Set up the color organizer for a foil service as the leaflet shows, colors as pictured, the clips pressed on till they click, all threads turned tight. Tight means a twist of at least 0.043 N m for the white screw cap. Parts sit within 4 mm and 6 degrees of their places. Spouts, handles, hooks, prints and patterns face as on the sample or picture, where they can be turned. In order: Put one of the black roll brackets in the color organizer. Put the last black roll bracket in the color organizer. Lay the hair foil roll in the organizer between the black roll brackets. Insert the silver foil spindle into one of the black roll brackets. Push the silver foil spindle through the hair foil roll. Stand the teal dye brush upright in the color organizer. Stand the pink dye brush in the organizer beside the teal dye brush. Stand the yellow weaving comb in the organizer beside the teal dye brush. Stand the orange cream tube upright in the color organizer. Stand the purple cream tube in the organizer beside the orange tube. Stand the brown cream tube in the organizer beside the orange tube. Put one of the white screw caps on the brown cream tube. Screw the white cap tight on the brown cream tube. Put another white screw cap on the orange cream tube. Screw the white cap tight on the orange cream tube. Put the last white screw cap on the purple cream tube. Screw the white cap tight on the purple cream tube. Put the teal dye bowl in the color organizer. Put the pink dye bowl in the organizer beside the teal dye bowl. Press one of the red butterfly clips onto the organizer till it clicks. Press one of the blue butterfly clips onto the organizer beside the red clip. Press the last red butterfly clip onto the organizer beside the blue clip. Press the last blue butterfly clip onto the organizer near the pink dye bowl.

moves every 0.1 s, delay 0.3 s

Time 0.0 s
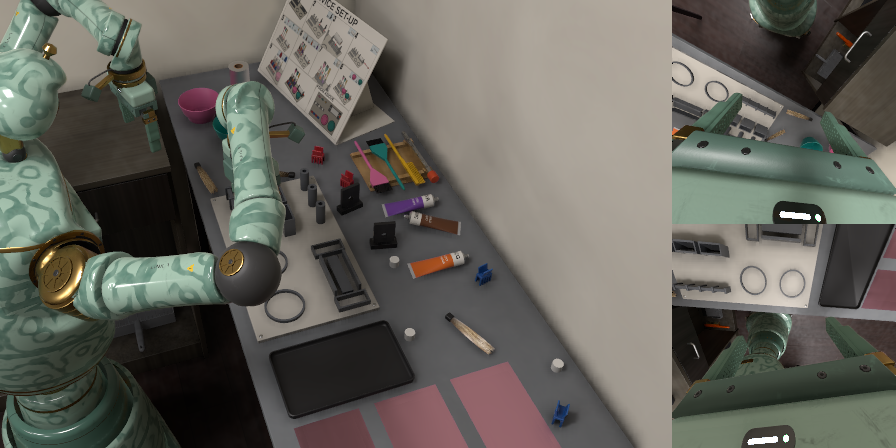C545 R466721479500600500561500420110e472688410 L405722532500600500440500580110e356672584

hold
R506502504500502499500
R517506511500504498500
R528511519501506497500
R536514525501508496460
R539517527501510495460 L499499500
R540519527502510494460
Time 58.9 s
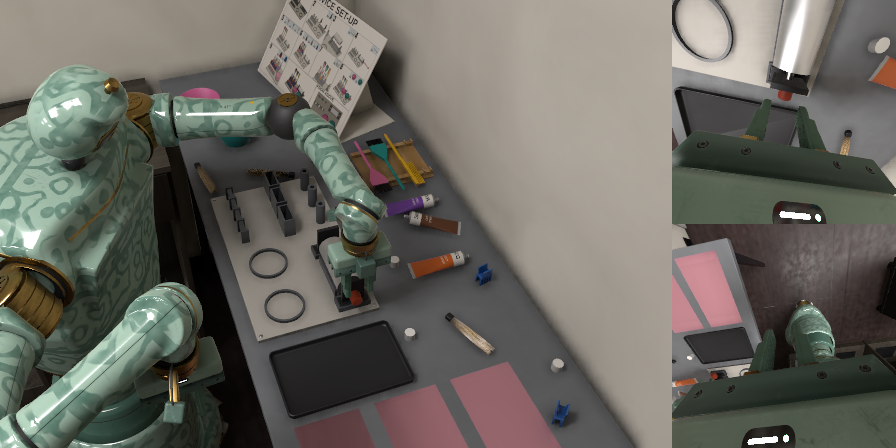C545 R451727378499600500408499460026e396700340 L514771473500600500594500533036e479712536

L480467541
L479468542
L478470543
L478472545
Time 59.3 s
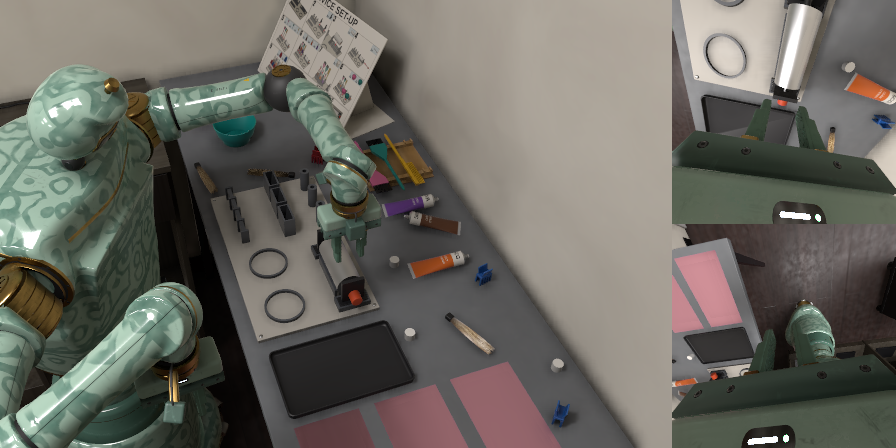C545 R451727379499600500408499460026e396700340 L508756484501600500594499533036e477703549

L478474546
L477476546e472486540
L476478547501500501500e470488538
L476481548
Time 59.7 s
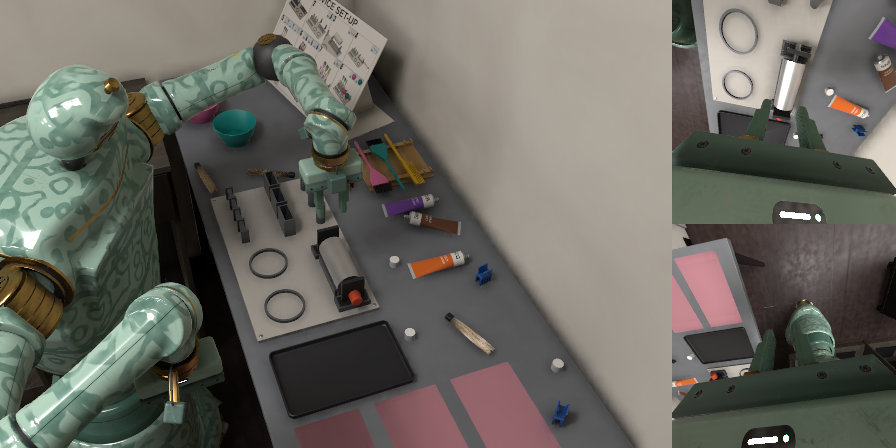C545 R451727378499600500408499460026e396700340 L499743502501600500594499533036e470696567

L476483550
L475486551
L475488550
L479491543
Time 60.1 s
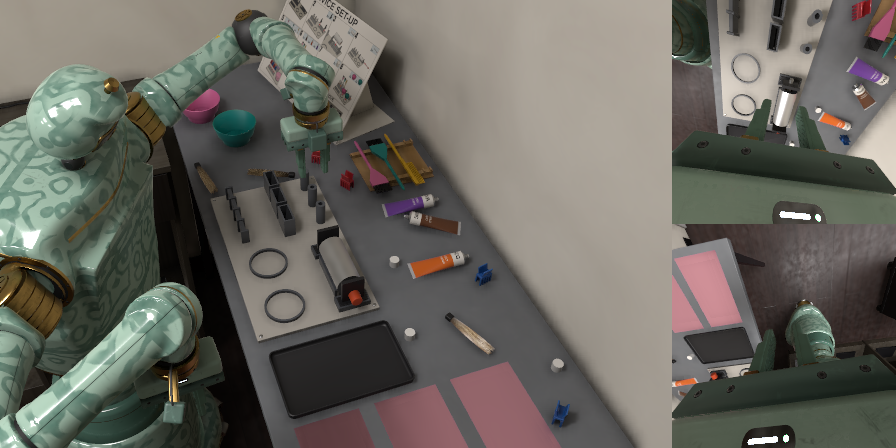C545 R451727378499600500408499460026e396700340 L490734521501600500594499533036e457692584

L483494533
L491497519
L497499507
hold
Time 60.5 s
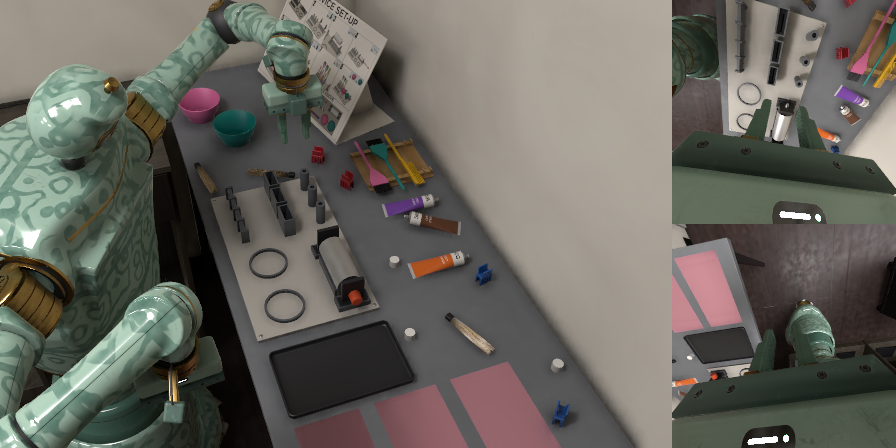C545 R451727379499600500408499460026e396700340 L480729540500600500594500533036e442695598

hold
hold
B500500504
B501500510
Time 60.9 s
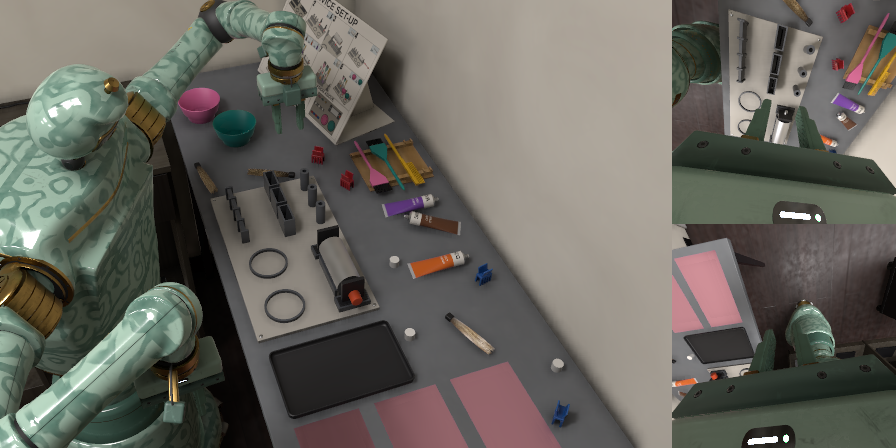C545 R451727378499600500408499460026e396700340 L478728545500600501594500533036e439696600

B502500518
B502500526
B503499533
B504499541
